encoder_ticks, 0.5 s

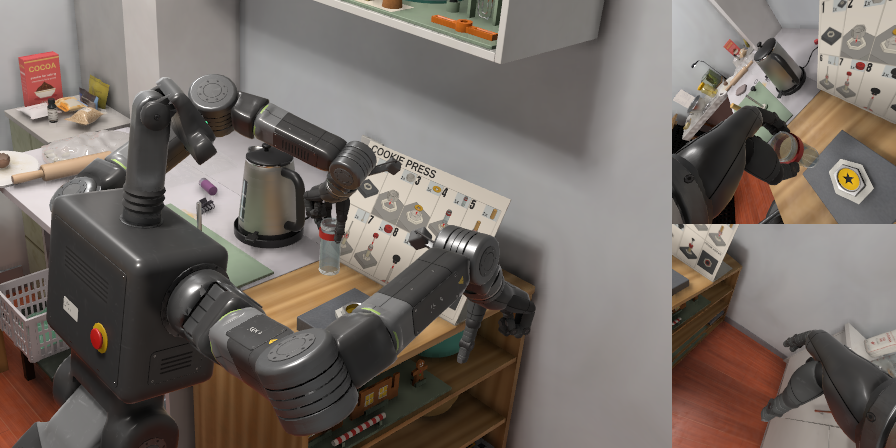R joints 52 118 -27 115 110 -61 11, 370 -469 330, 0 0 -100, 100 0 0, 96, tips 15 -12 123, 23 106 124, 6 106 125, -10 40 66, -21 39 60. L joints 123 9 -112 84 95 -107 143, 527 83 229, 0 0 -100, -24 -97 0, 43, tips 16 -17 124, 24 -75 125, 6 -75 125, -10 -43 56, -22 -42 50. Torso joints 186. Base. Camera -555 -1137 1114, 59 66 -47, 76 -65 4
2637,3396,1736,3356,3298,1353,2177,96,15,-12,123,23,106,124,6,106,125,-10,40,66,-21,39,60,3451,2145,778,2999,3126,835,3672,43,16,-17,124,24,-75,125,6,-75,125,-10,-43,56,-22,-42,50,186,0,0,2048

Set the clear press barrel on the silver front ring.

2638,3399,1737,3358,3301,1354,2177,96,15,-12,123,23,106,124,5,106,125,-10,40,66,-21,39,60,3297,1932,787,2600,3179,738,3837,29,17,-46,117,23,-60,122,6,-60,121,-10,-43,56,-21,-41,51,186,0,0,2048
